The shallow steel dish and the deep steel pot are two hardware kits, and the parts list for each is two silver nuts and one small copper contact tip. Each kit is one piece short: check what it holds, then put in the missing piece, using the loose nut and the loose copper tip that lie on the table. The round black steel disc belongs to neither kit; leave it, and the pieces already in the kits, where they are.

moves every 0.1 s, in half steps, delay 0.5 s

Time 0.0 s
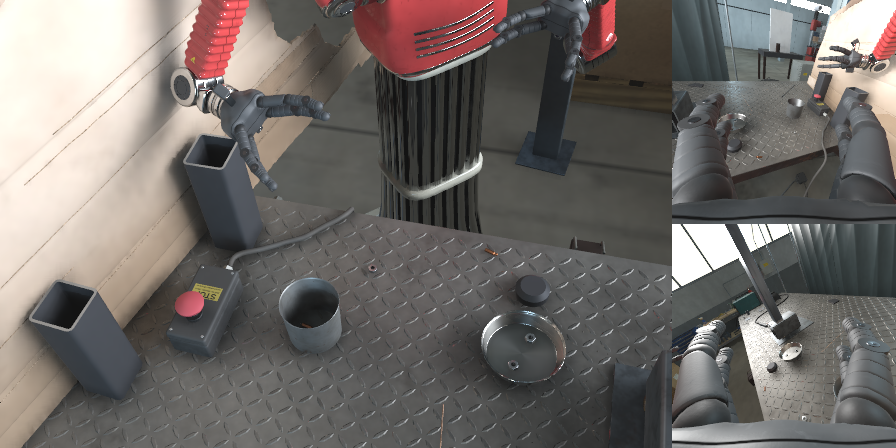C550 R463703468575507434437538432126t518426647i518574647m482574647r482426647e462631526 L572710526435507424424490564126t518574647i518426647m482426647r482574647e628775609

R499498502 L499498502
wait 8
R502498501
R514502497501500503500t500504500i500496500m500496500r500504500
R527508491502502505500t500507500i500493500m500493500r500507500
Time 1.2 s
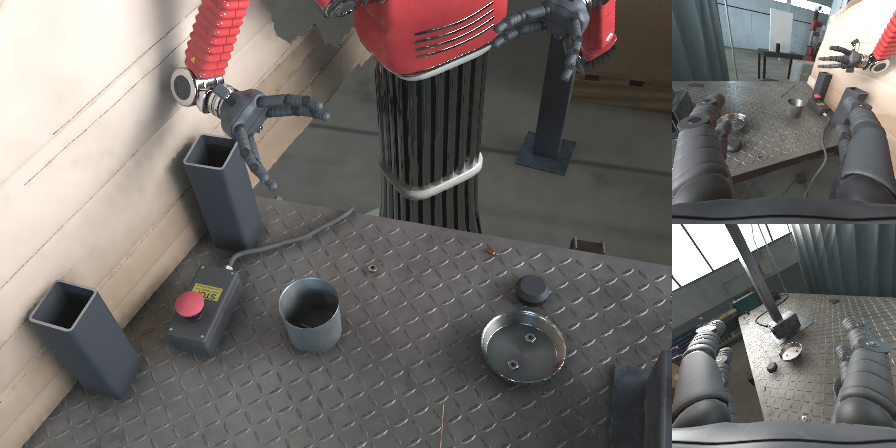C550 R463703468575507434437538432126t518426647i518574647m482574647r482426647e462631526 L572710525435507424424490564126t518574647i518426647m482426647r482574647e628775609

R543520489505504509500t500510500i500490500m500490500r500510500
R555534487508506514500t500510500i500490500m500490500r500510500
R559554487510506519500t500509500i500490500m500490500r500510500
R560572489513508522500t500507500i500489500m500489500r500511500
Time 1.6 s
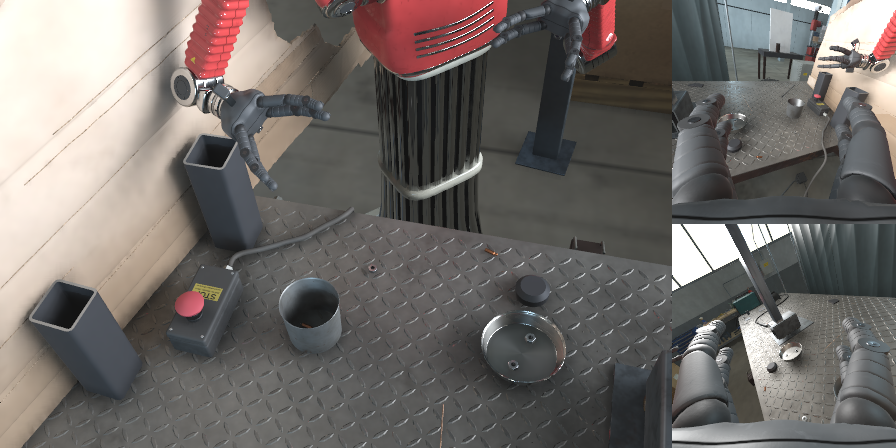C550 R463703468575507434437538432126t518426647i518574647m482574647r482426647e462631526 L572710525435507424424490564126t518574647i518426647m482426647r482574647e628775609

R553584495516510526500t500505500i500489500m500489500r500511500
R546590499516510530500t500505500i500489500m500489500r500511500
R538592502516510530500t500506499i500489498m500489498r500511498
R531594504516510530500t500507500i500489494m500489494r500511494
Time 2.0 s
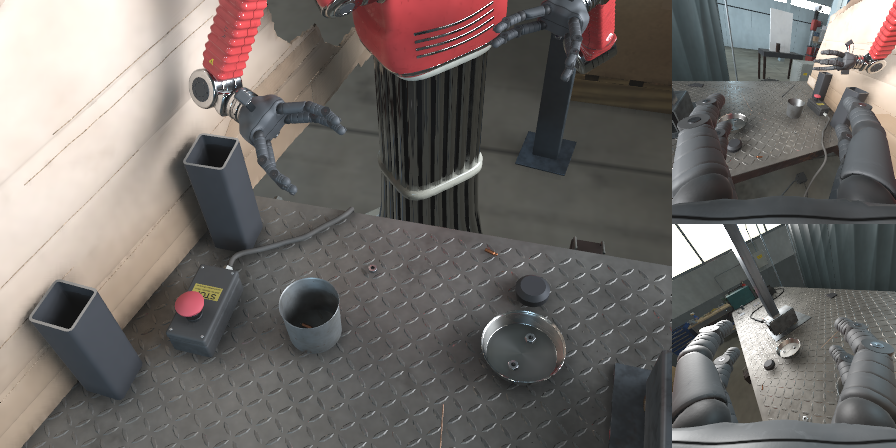C550 R474710465572516432432535436108t518438647i518562647m482562647r482438647e473631523 L572710526435507424424490564126t518574647i518426647m482426647r482574647e628775609

R526594506516510530500t500508500i500489490m500489490r500511490
R523596507518512531500t500509498i500490487m500490487r500510487
R518600509517512528500t500509494i500490489m500490489r500510489
R516598508515510527500t500509491i500490493m500490493r500510493e591578476
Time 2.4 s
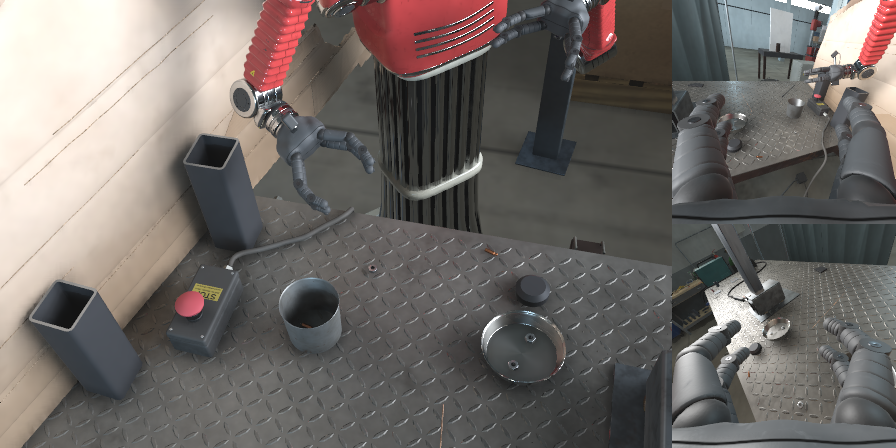C550 R485730464561537430421527445088t518446647i518549647m482549647r482451647e489637517 L572710525436507424424490564126t518574647i518426647m482426647r482574647e628775609

R512600507514508525500t500509488i500497497m500497497r500503497e625606482
R512596507513508522500t500509489i500497499m500497499r500503499e608612493
R510590508509506516500t500509493i500497500m500497500r500503500e566594491
R503580508505504510500t500508497
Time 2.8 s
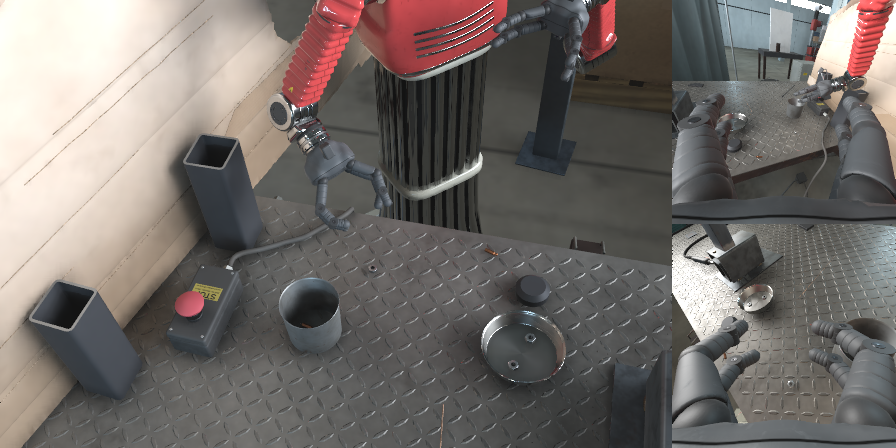C550 R490752465545558432412514454062t518456646i518534635m482534635r482466635e504648511 L572710525436507424424490564126t518574647i518426647m482426647r482574647e628775609

R500564506t500499504i500497499m500497499r500503499
R500550504t500501501i500489496m500489496r500511496
R502534501t500496499i500499500m500499500r500501500e507542492
R499522502t500501497e515534500
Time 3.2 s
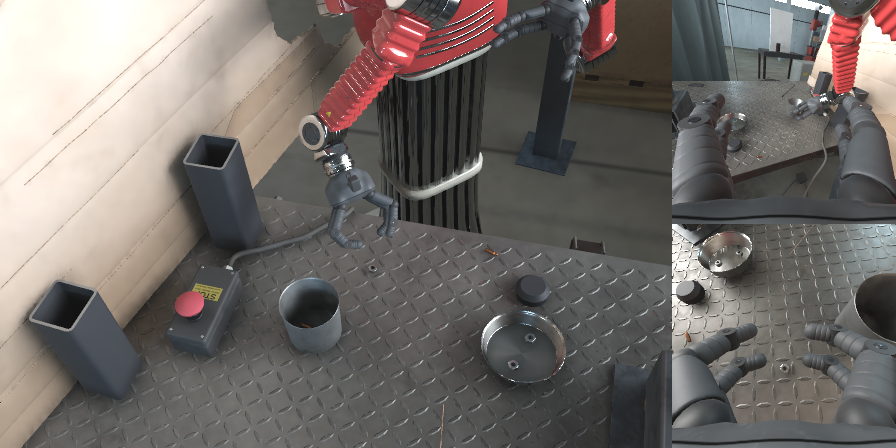C550 R493775466530571436408502460044t518468632i518528631m482528631r482472631e525670508 L573710525436507424424489564126t518574647i518426647m482426647r482574647e628776609

R499508502t500503498i500505502m500505502r500495502
Rt500508497i500496498m500496498r500504498
Rt500504500i500501500m500501500r500499500
hold
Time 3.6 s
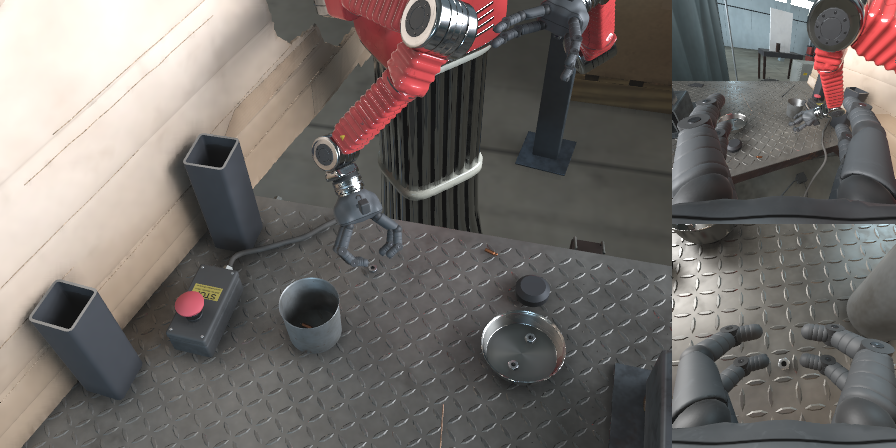C550 R493789467526573437408500461034t518471633i518521629m482521629r482479629e527681505 L572710525435507424424490564126t518574647i518426647m482426647r482574647e628775609

hold
Ri500502501m500502501r500498501
R499496502
hold
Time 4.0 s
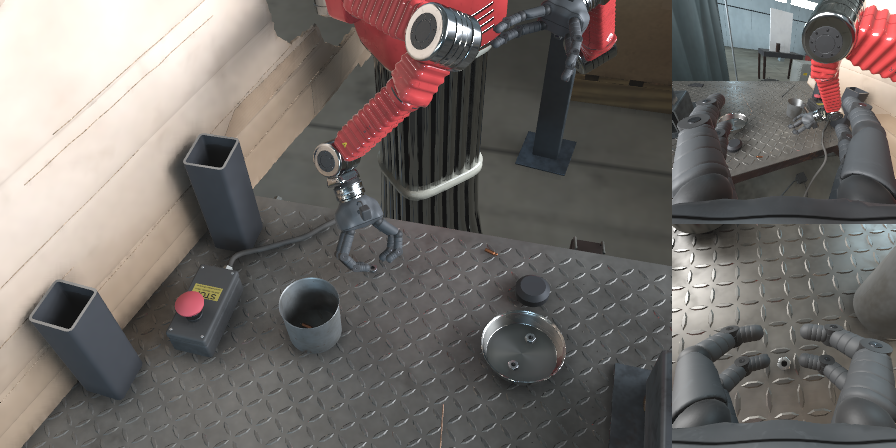C550 R493791467526573437408500461031t518476630i518522629m482522629r482478629e528683506 L572710525435507424424490564126t518574647i518426647m482426647r482574647e628776609

R499496502
hold
hold
R499498502502500501500t500503500i500498500m500498500r500502500
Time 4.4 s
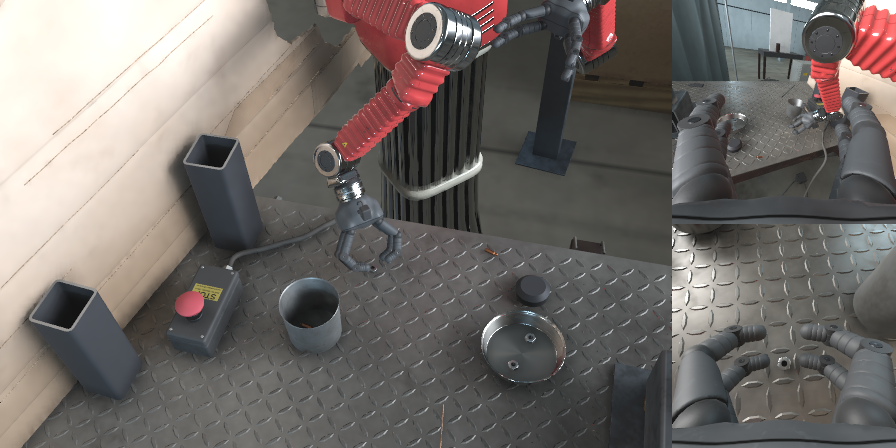C550 R493791467526573437408500461033t518475631i518524630m482524630r482476630e528683506 L572710525435507424424490564126t518574647i518426647m482426647r482574647e628776609

R499502502504498501500t500502499i500498499m500498499r500502499
R499504502506496502500t500501500i500499500m500499500r500501500
R499508504507496503500t500502500i500497500m500497500r500503500
R499508504507496503500t500503499i500493498m500493498r500507498
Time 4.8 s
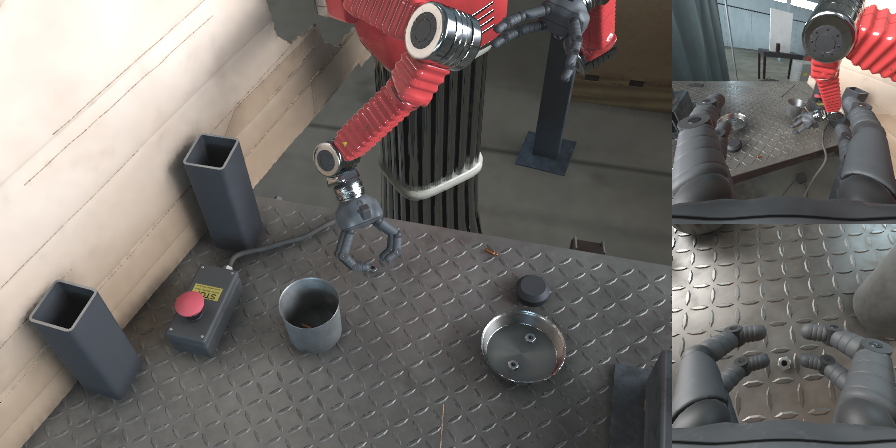C550 R493791467526573437408500461033t518475631i518525631m482525631r482475631e528683506 L572710525435507424424490564126t518574647i518426647m482426647r482574647e628776609

R499508502505496504500t500508496i500487494m500487494r500513494
R499508502t500500501i500500501m500500501r500500501
R499508502502500501500t500498501i500504502m500504502r500496502
R500508500
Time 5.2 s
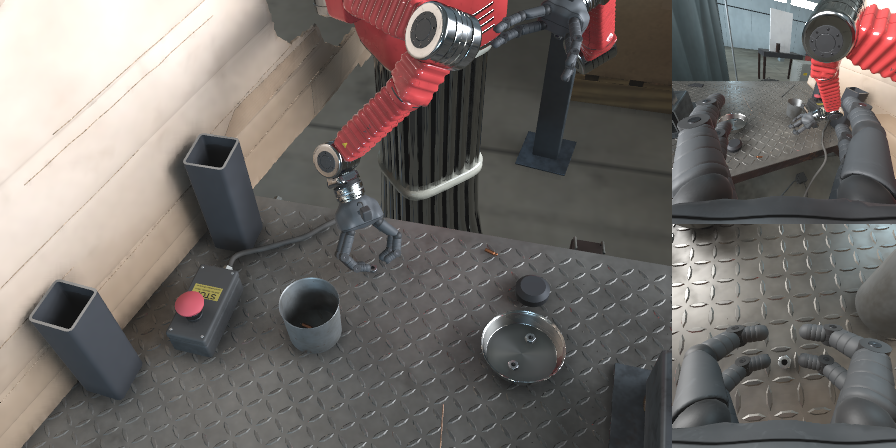C550 R493792467527575440408500460030t518477630i518523630m482523630r482477630e528683506 L572710525435507424424490564126t518574647i518426647m482426647r482574647e628776609

R500508500
R499508502
R499508502
R501508503
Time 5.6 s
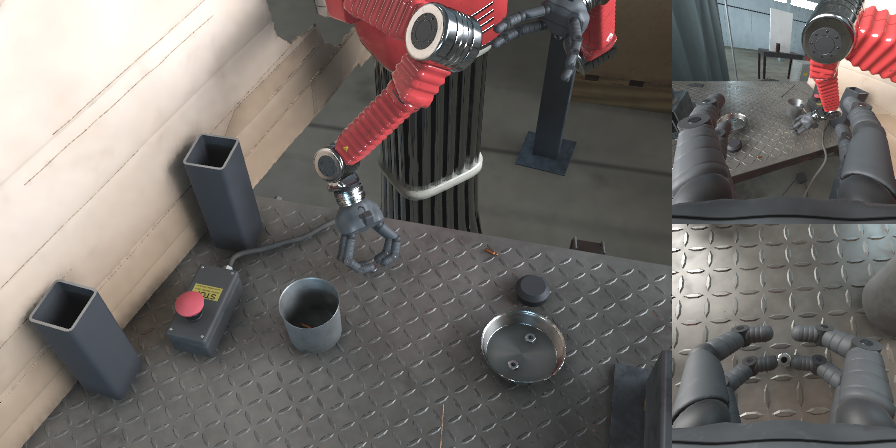C550 R493795468526578443409499458018t518482629i518516628m482516628r482484628e528684505 L572710525435507424424490564126t518574647i518426647m482426647r482574647e628776609

R501508503
R500508500
R499496502
R499496502
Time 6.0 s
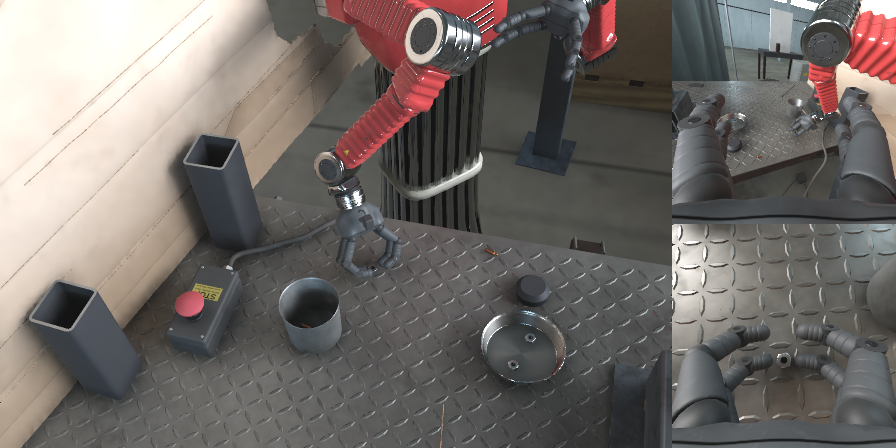C550 R493797468526578443409500458026t518479630i518521630m482521630r482479630e528686505 L572710525435507424424490564126t518574647i518426647m482426647r482574647e628776609

Rr500500501
hold
hold
hold
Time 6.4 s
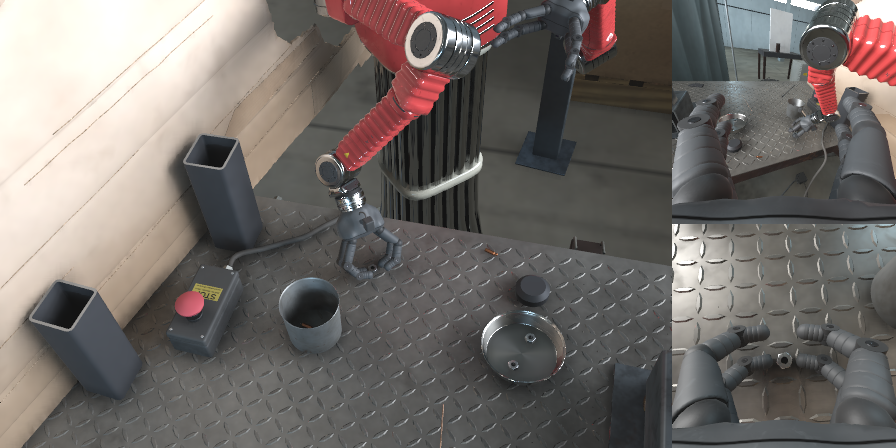C550 R493798468526578443409500458026t518479630i518521630m482521630r482479629e528687505 L572710526435507424424490564126t518574647i518426647m482426647r482574647e628776609

Rt500503500i500497500m500497500r500503500
Rt500505500i500495500m500495500r500505500
hold
Rt500503500i500495500m500495500r500505500
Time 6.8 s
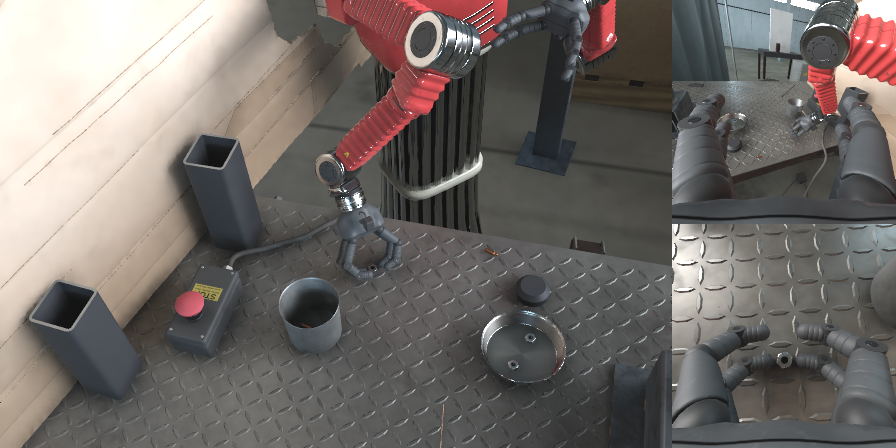C550 R493798468526578443409500458026t518479630i518521630m482521630r482479630e528687505 L572710526435507424424490564126t518574647i518426647m482426647r482574647e628776609

Rt500502500i500495500m500495500r500505500
Rt500502500i500495500m500495500r500505500
Rt500503500i500495500m500501500r500499500
Rt500504500i500495500m500501500r500499500
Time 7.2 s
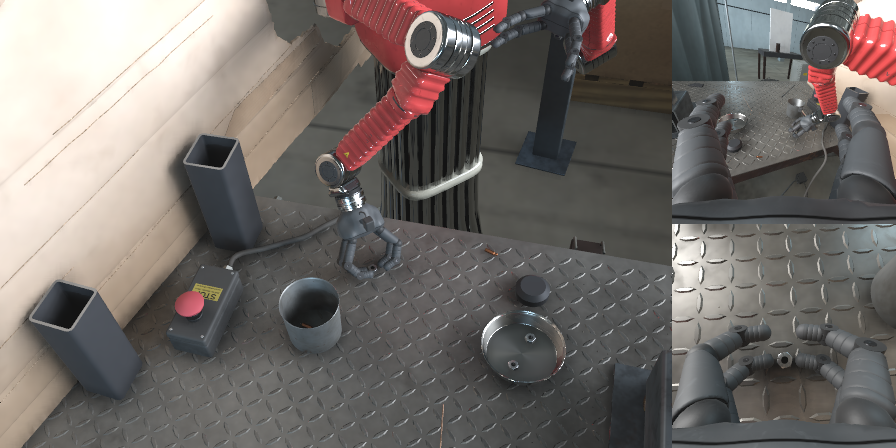C550 R493798468526578443409500458020t518482630i518518630m482518630r482482630e528687505 L572710525435507424424490564126t518574647i518426647m482426647r482574647e628776609

Rt500504500i500495500
Rt500504500i500495500
Rt500504500i500495500
hold
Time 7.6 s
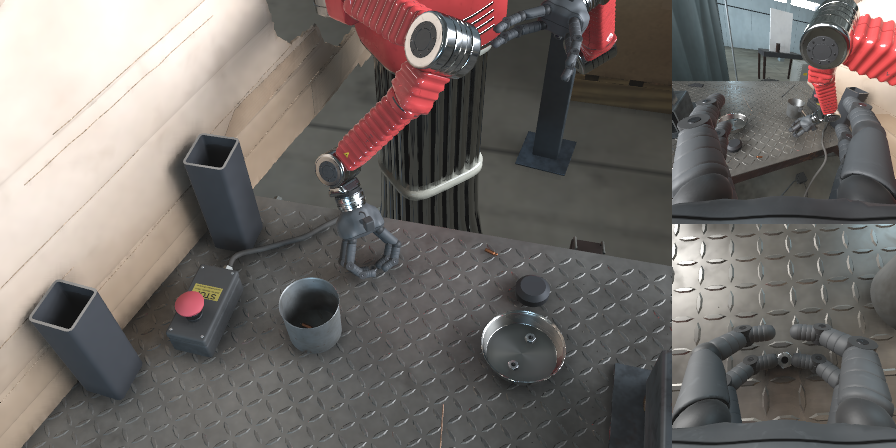C550 R493798468526578443409500458012t518485630i518513630m482515631r482485631e528687505 L572710526435507424424490564126t518574647i518426647m482426647r482574647e628776609

Rt500503500
Rt500503500
Rt500504500
Rt500499500m500499500r500501500
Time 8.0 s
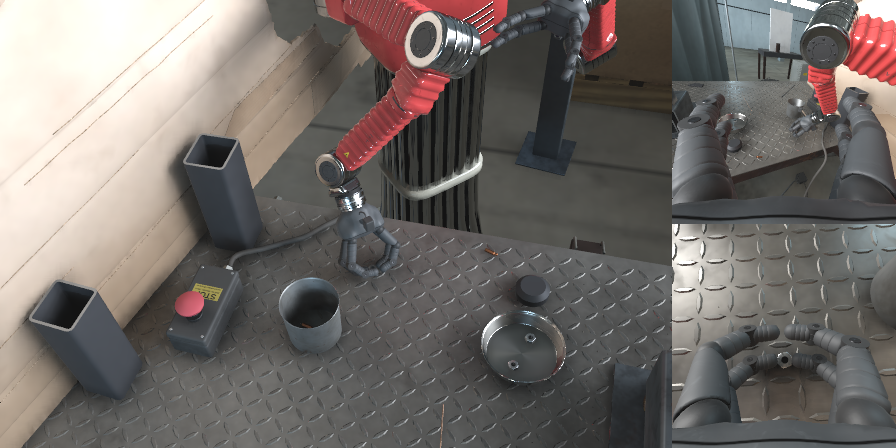C550 R493798468526578443409500458001t518490630i518507631m482516631r482485631e528687505 L572710525435507424424490564126t518574647i518426647m482426647r482574647e628776609

Rt500500498i500496497m500496498r500504498
hold
Rt500502499i500495498
Rt500502499r500503499
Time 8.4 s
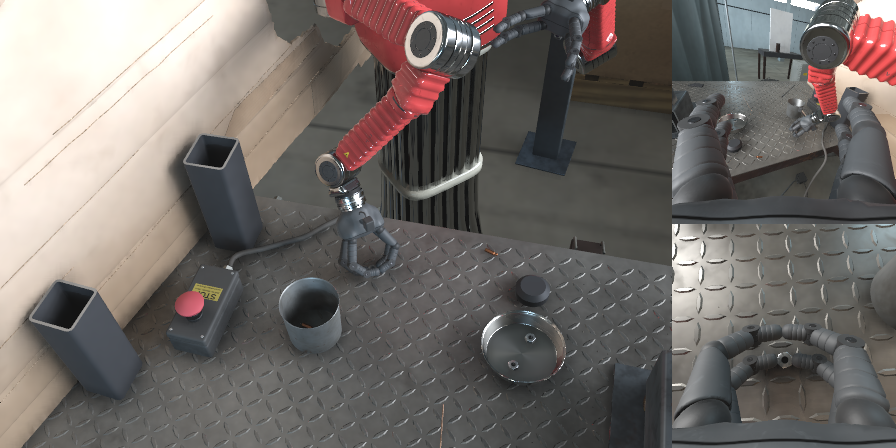C550 R493798468526578443409500458000t518492631i518506631m482516631r482485631e528687505 L572710525435507424424490564126t518574647i518426647m482426647r482574647e628776609

hold
Ri500497498
hold
R499494502
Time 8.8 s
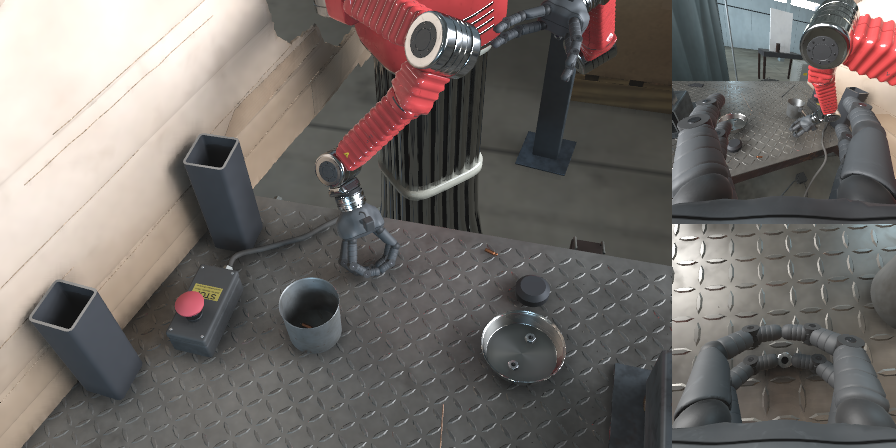C550 R493798468526578443409500458000t518492630i518505630m482515630r482486630e528687505 L572710525435507424424490564126t518574647i518426647m482426647r482574647e628776609

R499486502
R498470499
R497454497
R492438493496498499500t500501499
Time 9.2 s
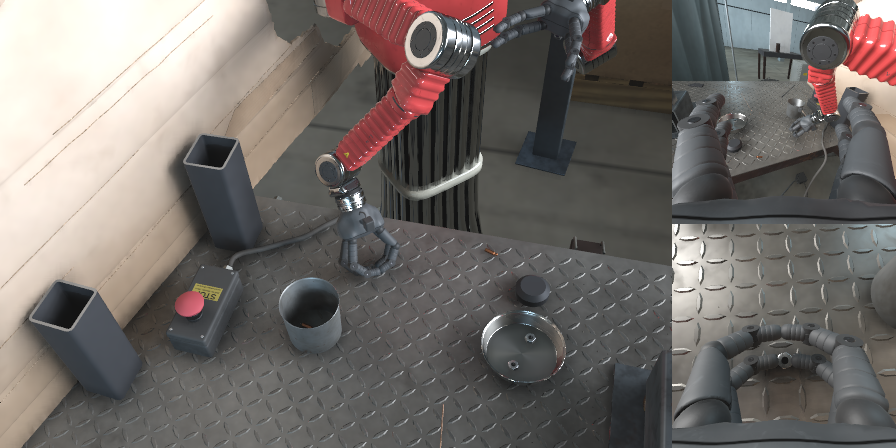C550 R493798468526578443409500458000t518492630i518504631m482515630r482486630e528687505 L572710525435507424424490564126t518574647i518426647m482426647r482574647e628776609

R486424486493498497500i500498498
R479414472491500494500
R471412459488500493500
R461420446486498492500
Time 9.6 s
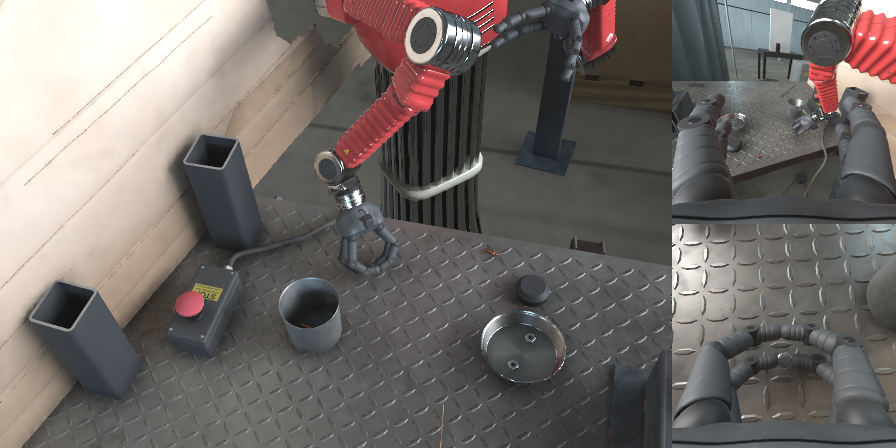C550 R493794468526578443409500458000t518492630i518504631m482515630r482486630e528682506 L572710525435507424424490564126t518574647i518426647m482426647r482574647e628776609

R454436437485498494500
R446446425483498493500
R443460420484498492500e440504472
R443474422486498492500
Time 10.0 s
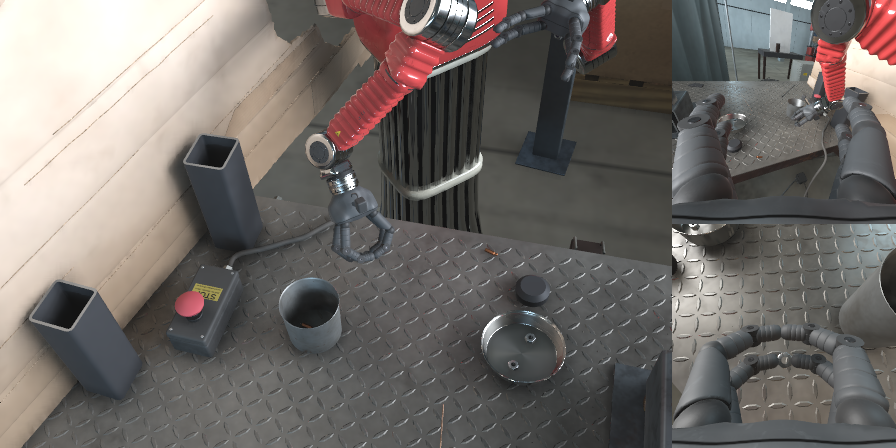C550 R489777463529574439409500457000t518491630i518504630m482515630r482486630e523668508 L572710525435507424424490564126t518574647i518426647m482426647r482574647e628776609

R447490428489500496500
R457502440491500496500
R465508452493500497500
R473510464
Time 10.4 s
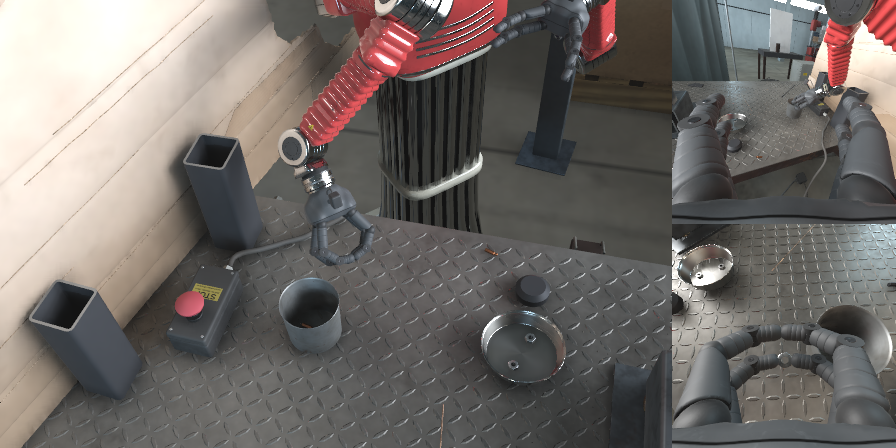C550 R479764448533565432410500456000t518491630i518504630m482515630r482486630e511665503 L572710526435507424424489564126t518574647i518426647m482426647r482574647e628776609

R483510476
R493506491
R496502499
hold
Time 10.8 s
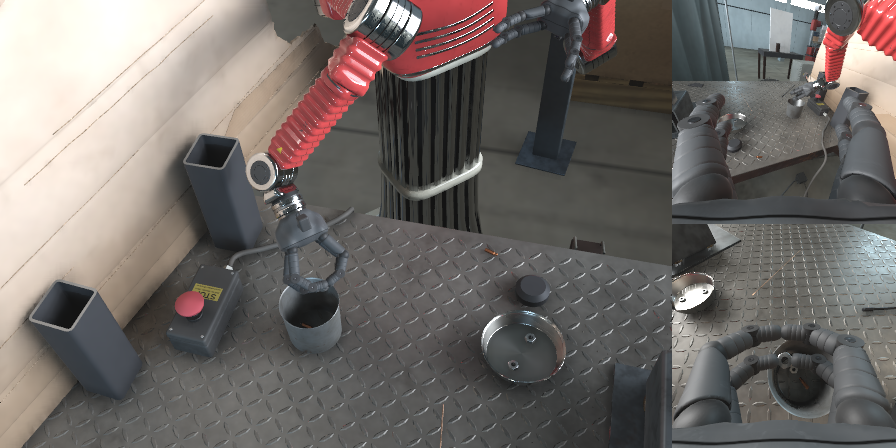C550 R469763432537558427411500455000t518491630i518504630m482515630r482486630e500670498 L572710525435507424424490564126t518574647i518426647m482426647r482574647e628776609

hold
hold
hold
R496500499503504503500
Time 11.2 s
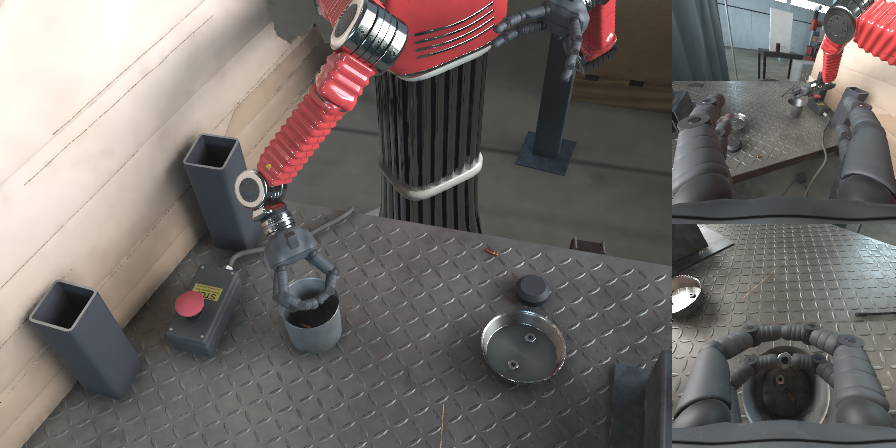C550 R466765428537557427411500455000t518491630i518504630m482515630r482486630e497673496 L572710525435507424424490564126t518574647i518426647m482426647r482574647e628776609

R491502496505508509500
R490504498508512514500
R490508498512514518500
R491510496514516520500
